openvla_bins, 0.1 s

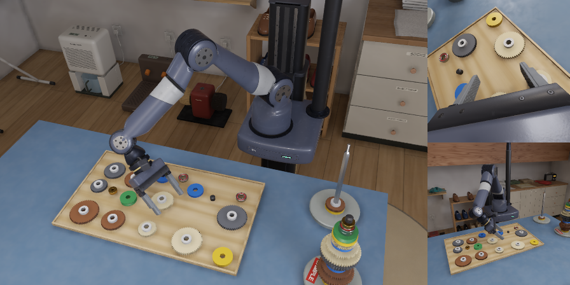R -136 176 1206, 58 80 13, -64 55 -54, 85. Base. Camera 1017, -6 -73 -68

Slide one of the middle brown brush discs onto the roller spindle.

105 129 130 129 136 135 197 128 128 128
